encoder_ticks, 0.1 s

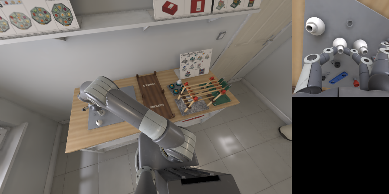R joints -59 60 -4 76 -8 47 13, 438 549 73, 4 2 -100, 88 47 5, 14, tips 0 -20 175, 30 115 165, 0 18 177, -30 116 164. Torso joints 907. Base. Head -5 57. Camera 10 152 922, 54 -4 -84, -8 -100 0
1381,2736,1999,2917,1951,2587,2197,14,0,-20,175,30,115,165,0,18,177,-30,116,164,907,0,0,2048,1995,2698

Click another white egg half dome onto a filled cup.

1388,2694,1995,2952,1948,2595,2193,0,0,-7,170,30,109,170,0,-2,169,-30,109,169,907,0,0,2048,1996,2698
